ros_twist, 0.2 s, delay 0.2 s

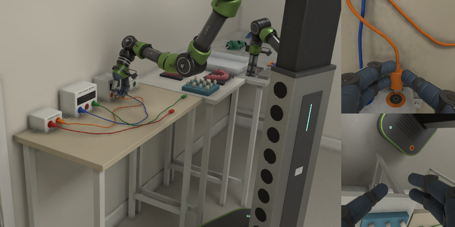R 335 -212 124, -15 29 -94, -69 65 31, 27, tips 0 -22 146, 12 22 147, -12 21 147. L 570 397 39, 6 2 -100, -34 94 0, 7, tips 0 12 144, 12 -11 146, -12 -15 147. Base. Camera -1089 1409 769, 72 -57 -39, -60 -79 5

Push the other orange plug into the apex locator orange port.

right_twist: {linear: {x: 0.000, y: 0.000, z: 0.000}, angular: {x: 0.00, y: 0.00, z: 0.00}}
right_gripper: {position: 0.026}
right_thumb: {thumb_x: 0.000, thumb_y: 0.000, thumb_z: 0.000}
right_index: {index_x: 0.000, index_y: 0.000, index_z: 0.000}
right_middle: {middle_x: 0.000, middle_y: 0.000, middle_z: 0.000}
left_twist: {linear: {x: 0.000, y: 0.000, z: 0.000}, angular: {x: 0.00, y: 0.00, z: 0.00}}
left_gripper: {position: 0.000}
left_thumb: {thumb_x: 0.000, thumb_y: 0.000, thumb_z: 0.000}
left_index: {index_x: 0.000, index_y: 0.000, index_z: 0.000}
left_middle: {middle_x: 0.000, middle_y: 0.000, middle_z: 0.000}
cmd_vel: {linear: {x: 0.000, y: 0.000}, angular: {z: 0.00}}
